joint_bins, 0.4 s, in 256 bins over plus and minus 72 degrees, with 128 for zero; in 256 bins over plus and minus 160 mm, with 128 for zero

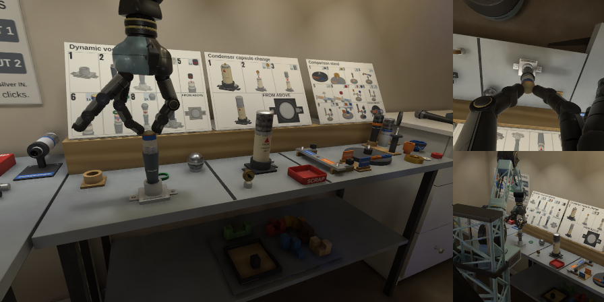R joints -13 35 4 103 -3 41 -58, 695 184 179, 0 1 -100, 24 97 1, 14, tips 0 -20 175, 30 125 157, 0 17 177, -30 124 158. Torso joints 505. Camera 208 376 293, 71 -62 -33, -65 -76 3

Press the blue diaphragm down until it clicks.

128 128 128 128 128 128 128 0 128 132 127 128 121 134 128 123 126 128 122 133 128
